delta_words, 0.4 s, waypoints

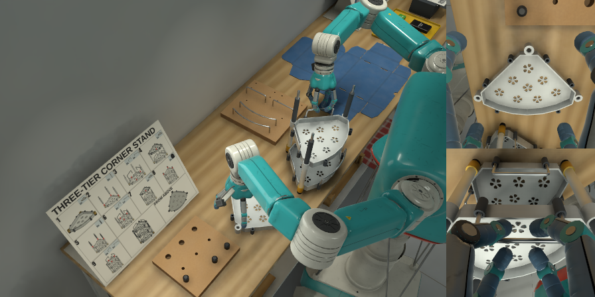R 321 1062 1048, 4 95 -30, 79 -21 -57, 27, tips 0 -20 124, 20 0 123, 0 20 123, -20 0 123. L 47 1071 676, 1 100 -1, -99 0 -11, 120, tips 0 67 123, 67 0 124, 0 -66 123, -66 0 123. Camera 1268, 0 77 63, 100 0 0

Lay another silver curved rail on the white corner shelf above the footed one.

R up 15 tipaway 0 close 1t500500500i500500500m500500500r500500500 L right 0 close 1t500499500i500500500m500499500r500500500
